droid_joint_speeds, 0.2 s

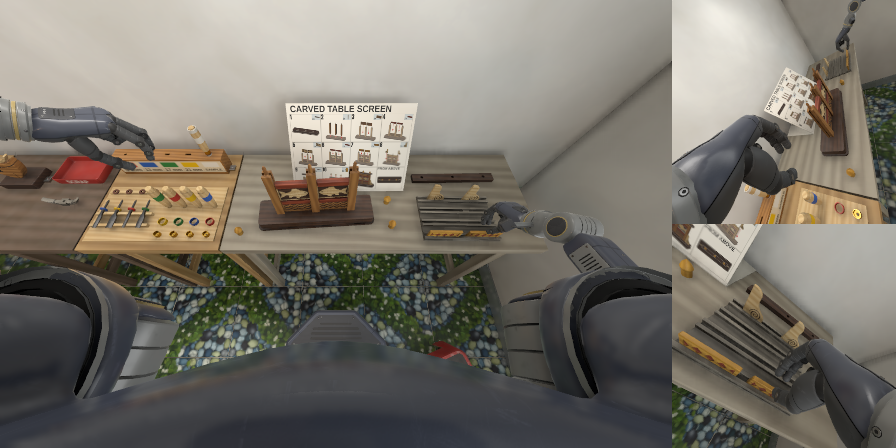R joints 99 66 -107 85 73 -35 -10, 421 -483 85, 0 0 -100, 100 -1 0, 16, tips 15 31 125, 24 62 126, 6 62 126, -10 40 66, -21 39 60. L joints 79 71 -52 75 106 -98 -60, 442 422 357, 12 -17 -98, -55 81 -21, 30, tips 15 -25 124, 24 -69 125, 6 -70 126, -10 -40 66, -22 -39 60. Torso joints 652. Base. Head 0 62. Camera 97 0 714, 47 0 -88, 0 -100 0

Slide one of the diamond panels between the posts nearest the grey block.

[-0.02, -0.11, -0.04, -0.14, 0.00, 0.08, -0.11, 0.84, 0.000, 0.000, 0.000, 0.000, 0.000, 0.000, 0.000, 0.000, 0.000, 0.000, 0.000, 0.000, 0.000, 0.000, 0.000, 0.00, 0.00, 0.00, 0.00, 0.00, 0.00, 0.00, 0.69, 0.000, 0.000, 0.000, 0.000, 0.000, 0.000, 0.000, 0.000, 0.000, 0.000, 0.000, 0.000, 0.000, 0.000, 0.000, 0.000, 0.000, 0.000, 0.00, 0.00, 0.00]
